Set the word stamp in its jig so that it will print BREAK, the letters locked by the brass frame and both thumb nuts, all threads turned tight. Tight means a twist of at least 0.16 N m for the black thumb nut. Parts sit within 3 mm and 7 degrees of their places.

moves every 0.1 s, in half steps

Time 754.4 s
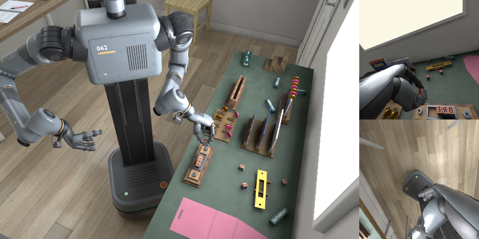C548 R416706411586540532455589509096t517487622i529606623m506607625r482607621e327660457 L526712417513594469401513496003t516468623i525441625m506455563r486458556e500691519

B500500460
B500500479
R504500499
L504500501
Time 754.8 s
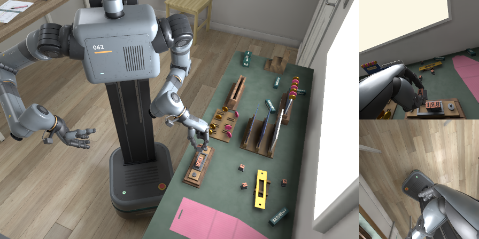C548 R412706413588540527456589512096t517487622i529606623m506607625r482607621e325660467 L522712412512594468401513502003t516468623i525441625m506455563r486458556e502691514

hold
hold
hold
hold
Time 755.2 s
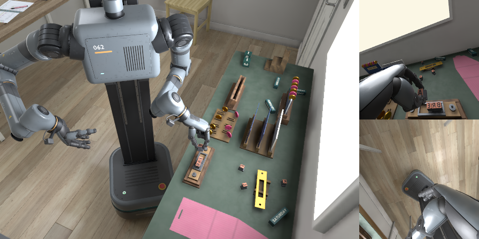C548 R412706413588540528456589511096t517487622i529606623m506607625r482607621e325660466 L522712412512594468401513502003t516468623i525441625m506455563r486458556e502691514

L500500500
hold
hold
L492498492500504502500
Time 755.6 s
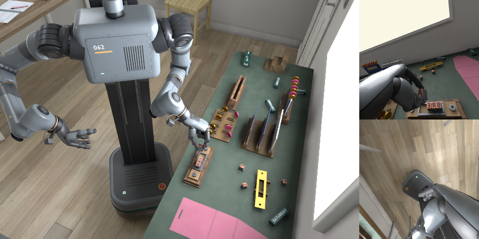C548 R412706413588540528456589511096t517487622i529606623m506607625r482607621e325660466 L522712412511594468401513502003t516468623i525441625m506455563r486458556e502691514

L483496481502506502500
L481500478502508500500
L481502480498508500500
L487502489
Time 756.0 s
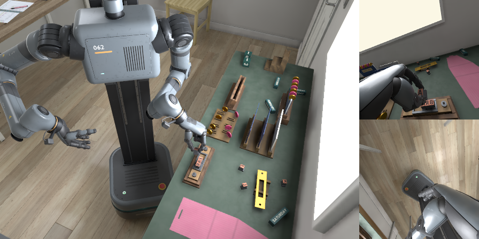C548 R412706413588540527456589512096t517487622i529606623m506607625r482607621e325660466 L518712408509594468401512507003t516468623i525441625m506455563r486458556e502693511

L495500497500502500500
hold
hold
B500500502
Lt504483495 B500500512
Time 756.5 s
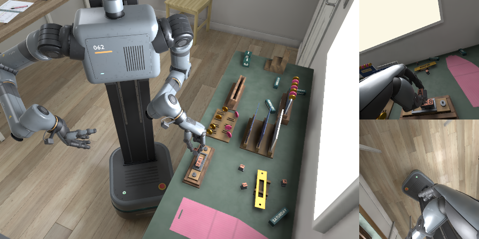C548 R412706413588540528456589511096t517487622i529606623m506607625r482607621e325660466 L518712408509594468401512508003t516468623i525441625m506455563r486458556e502693510

B500500529
R502500500 L502500502 B500500546
B500500553
B500500547
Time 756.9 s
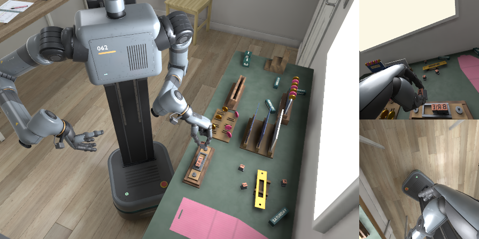C548 R421706410584540538455589506096t517487622i529606623m506607625r482607621e328660452 L527712417513594469401512496003t517468623i525441625m506455563r486458556e498693518

B500500531
B500500512
R496500501
L498500498
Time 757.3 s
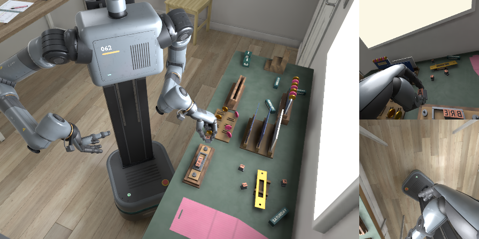C548 R426706409581540543455589503096t517487622i529606623m506607625r482607621e331660445 L531712423515594470401512490003t517468623i525441625m506455563r486458556e496693521

hold
hold
hold
hold
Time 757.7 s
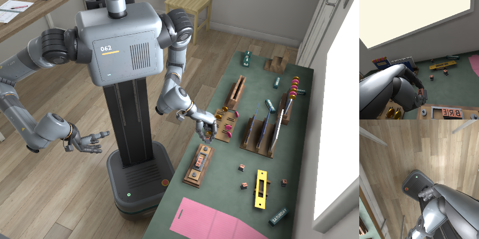C548 R425706409581540542455589504096t517487622i529606623m506607625r482607621e330660446 L530712422515594470401512491003t517468623i525441625m506455563r486458556e496693521

L507498511500496500500
L513496520500494502500
L516498523500494500500
L516502523500494498500
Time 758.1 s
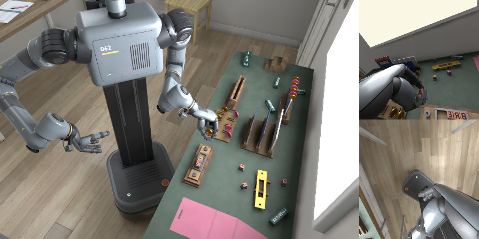C548 R425706409581540542455589504096t517487622i529606623m506607625r482607621e330660446 L532711425515594471402512487003t517468623i525441625m506455563r486458556e496692523

L509502514500494498500
hold
hold
L500500500
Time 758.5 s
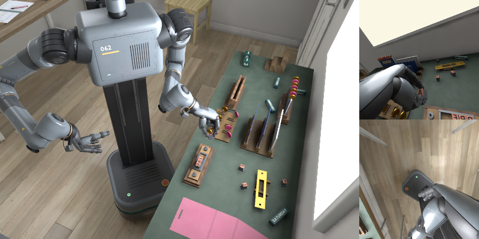C548 R425706409581540542455589504096t517487622i529606623m506607625r482607621e330660446 L534712427517594471402513484003t517468623i525441625m506455563r486458556e495691524

hold
B500500495
B500500481
L500500498 B500500462
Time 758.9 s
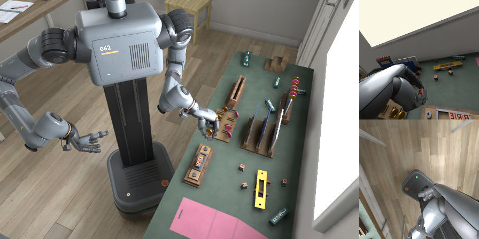C548 R423706410583540540455589505096t517487622i529606623m506607625r482607621e330660448 L532712424516594470402513488003t517468623i525441625m506455563r486458556e496691523

R498500500 L498500498 B500500449
R496500501 B500500448
B500500459
B500500479
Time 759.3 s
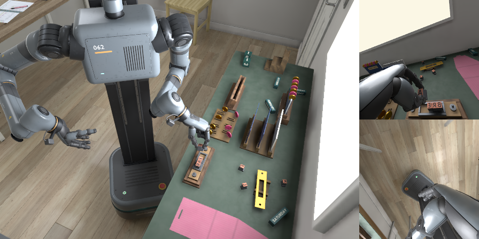C548 R412706413588540527456589512096t517487622i529606623m506607625r482607621e325660465 L522712412512594469401513502003t517468623i525441625m506455563r486458556e501691514

R504500499
hold
L502500500
hold
